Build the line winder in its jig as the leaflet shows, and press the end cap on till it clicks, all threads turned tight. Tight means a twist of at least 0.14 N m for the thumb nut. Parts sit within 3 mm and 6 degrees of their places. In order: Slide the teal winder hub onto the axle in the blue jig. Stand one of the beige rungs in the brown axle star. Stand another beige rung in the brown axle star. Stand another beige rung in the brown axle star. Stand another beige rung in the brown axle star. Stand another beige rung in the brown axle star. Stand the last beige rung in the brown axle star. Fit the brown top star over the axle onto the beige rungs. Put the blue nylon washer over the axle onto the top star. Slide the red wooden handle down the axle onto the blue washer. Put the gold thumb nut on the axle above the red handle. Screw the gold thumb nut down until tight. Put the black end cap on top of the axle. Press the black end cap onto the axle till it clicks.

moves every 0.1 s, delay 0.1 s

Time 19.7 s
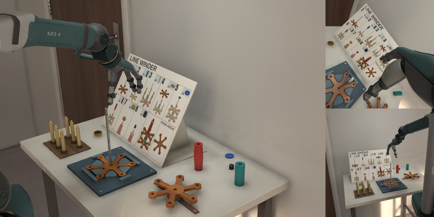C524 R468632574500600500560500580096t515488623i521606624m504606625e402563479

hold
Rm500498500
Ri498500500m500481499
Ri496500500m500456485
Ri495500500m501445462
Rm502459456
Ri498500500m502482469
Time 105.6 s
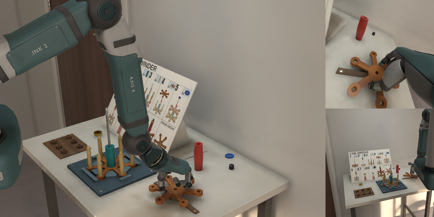C524 R505690533496598521598500518036t515512624i515582625m506544574e465553506

R500500498508510501500
R500500498507508500500
R500500499504505500500
hold
hold
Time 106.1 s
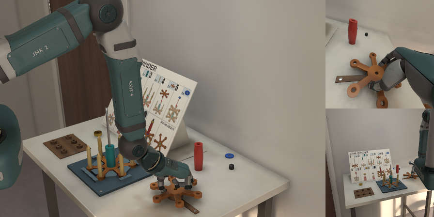C524 R505690533498595531600500506036t515512624i515582625m506544574e466554506

R500501499500501500500
R500501499501501500500
R499501499502502500500
R499500500502502500500
hold
hold
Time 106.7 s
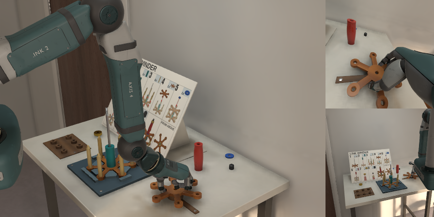C524 R505690533499594534600500504036t515512624i515582625m506544574e466555506

hold
Rt500505500i500495500
hold
Ri500495500
Rt500502500
Rt501509499i501491499m500500498
Rt501516498i502484498m500500497
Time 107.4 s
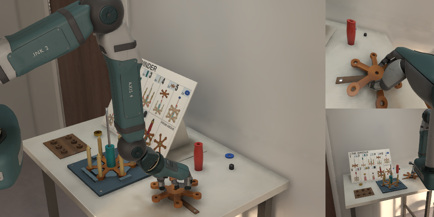C524 R505690533499594534600500504031t515515624i515578625m506544574e466555506

Rt501519497i502482497m500500497
Rt501520497i502481497m500500497
Ri501481496m500500497
Rm500500497
Rm500500497
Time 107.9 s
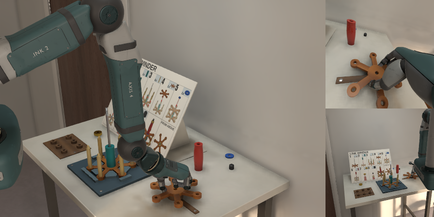C524 R505690533499594534600500504029t515516624i515577625m506544569e466555506

R500496500
R500487500m500500497
R499476501
R497466503500499500500m500500497
R491459506500498500500
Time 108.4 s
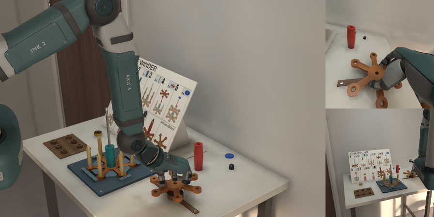C524 R504682533499594534600500504029t515516624i515577625m506544565e462547504

R486454512500496500500
R481452517500495500500m500501499
R478453520500493500500
R475455522500493500500
R472458524500492501500
